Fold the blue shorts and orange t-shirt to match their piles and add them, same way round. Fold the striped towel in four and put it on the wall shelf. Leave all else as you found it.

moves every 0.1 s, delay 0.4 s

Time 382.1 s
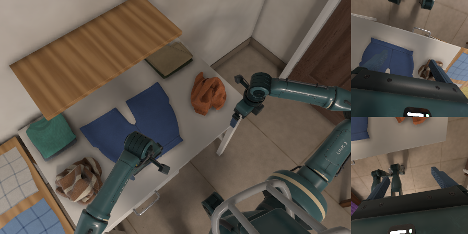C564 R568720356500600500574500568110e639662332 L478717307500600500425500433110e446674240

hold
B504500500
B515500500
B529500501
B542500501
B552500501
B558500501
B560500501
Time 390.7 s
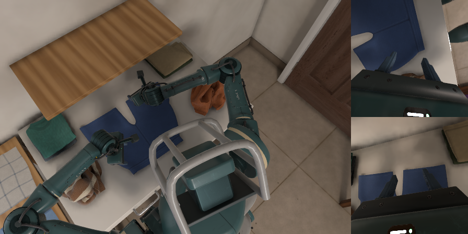C564 R457747396456575550575500567067e550701394 L454745326515598513512512401067e401687258

R468513485500497500496e471506490 L503514496500489497496
R467513483500497500500e470506488 L502515496500489496500
R466513483500497500496e468508485 L502515496499489496496
R464512482500496500500e468508483 L502514496499489496500
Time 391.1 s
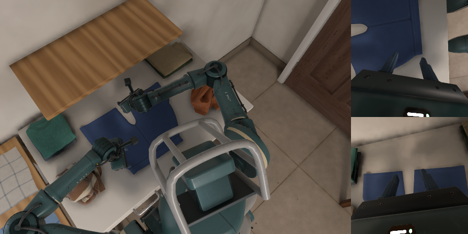C564 R444753390454575548572500570058e537704391 L455752324518597516529510405058e400691255

R464512481500496500496e468507481 L502514497500490496496e498506495
R463513480499497500500e468508478 L502514497500490496500
R462513480499497500496e468508475 L502514498499490496496
R462513480499496499500 L502515498499490496500
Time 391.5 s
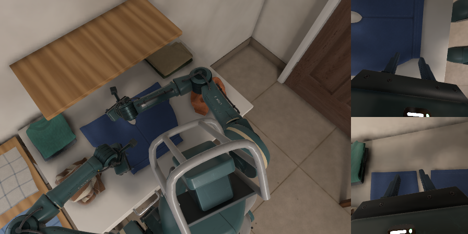C564 R429759383452575546568499573050e523707384 L456758322520596518545508411050e399695253

R463512480499496499500 L501513498500490496500
R470510482 L501511498500492496500
R478506487500498500500 L501508499499495497500
R489503494 L500504500499497499500
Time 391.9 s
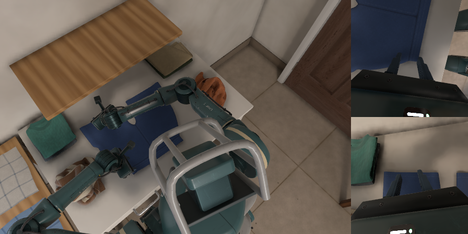C564 R413764375450576542565500576042e508711373 L457765321523595521558503419042e399699251

hold
R500500500
hold
L500500500
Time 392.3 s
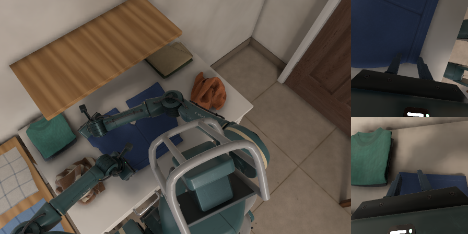C564 R401768368449576540562500579042e500713364 L457769321526594522567500426042e399701250

R501501500 L500501500
R501503499 L500503501
R502505498 L499505501
R503505497 L498505501
R504505497 L498505500
R504506497 L498506500
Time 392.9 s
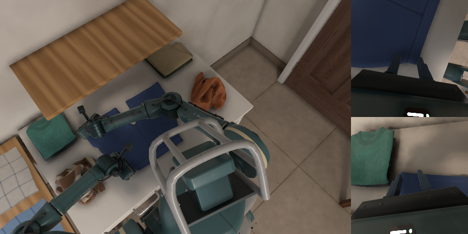C564 R401769368449576540561500579042e500713364 L457769321525594523567500426042e399702250

R503505498 L499505501
R502504499 L499503501
L500501500500501500497
L500501500500500500496
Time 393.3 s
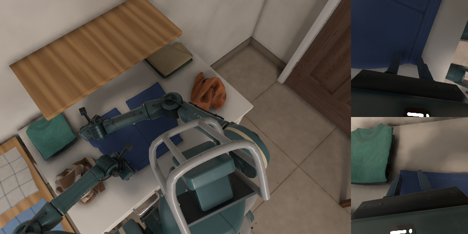C564 R402771367449576540561500579042e501715365 L457771321525594523567500426042e399703250

L500500500500500500508
hold
hold
hold
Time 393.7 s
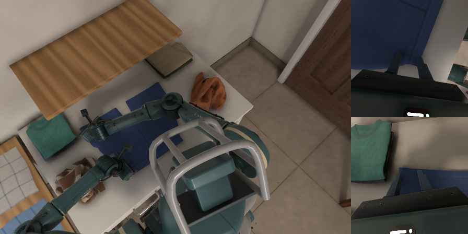C564 R403772366449576540561500579042e501715365 L456773321526594522567500425038e399703250

L500501500
R500501500 L500502500
R499502501 L500502501
R498503501 L501502501
R498503501 L501503501
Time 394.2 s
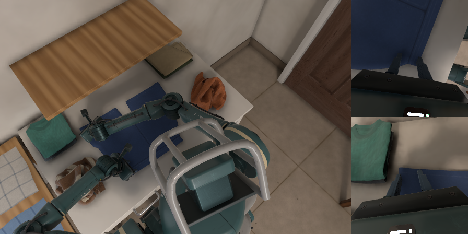C564 R403772366449576540561500579042e501715365 L456773321525594523567500426040e399703250

R499502501
R499502501 L500502500
R498502501 L500503500
R498502501
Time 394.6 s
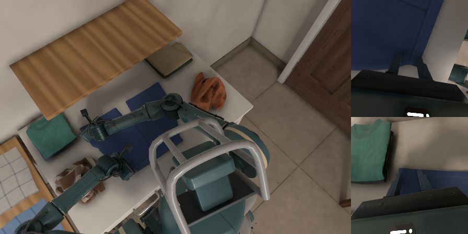C564 R402773367449576540562500579042e501716364 L457774322525594523567500426040e399704251

R498502501
R499502501
R499502501
R499502501
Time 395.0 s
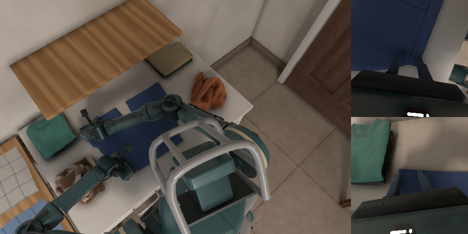C564 R402774367449576540561500579042e501716363 L457774322525594523567500426040e399704251

hold
R500501500499500500497
hold
hold
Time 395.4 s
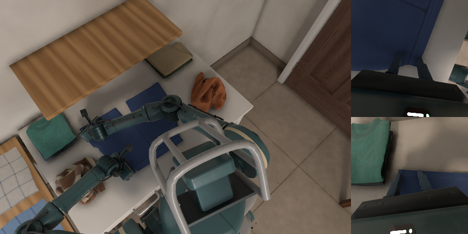C564 R401775368449576540561500579042e500717363 L457774322525594523567500426040e399704251

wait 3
R500502501
R500503501
R500504500
R500505500
hold
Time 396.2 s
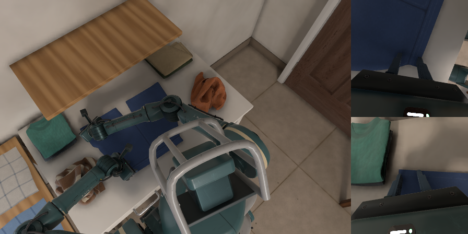C564 R401775368449577539561501579039e501717363 L457774322525594523567500426040e399704251

R500504500500500499500
hold
R500505500
hold
